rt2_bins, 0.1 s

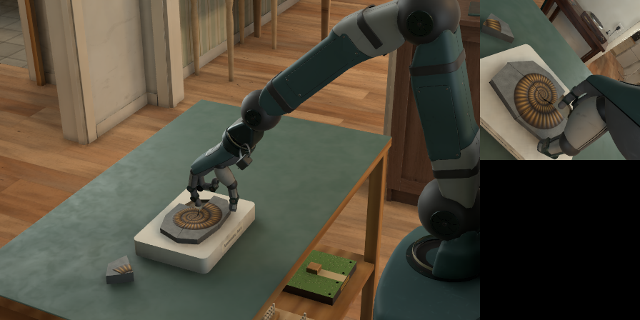R 516 -2 59, -7 -5 -100, 100 4 -7, 40, tips 15 9 124, 15 84 126, 6 43 73. Base. Camera -98 1212 882, 37 -80 -47, -91 -41 -2

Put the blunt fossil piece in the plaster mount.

0 128 128 131 128 128 128 149 128 128 128 128 128 128 128 128 128 128 128 128
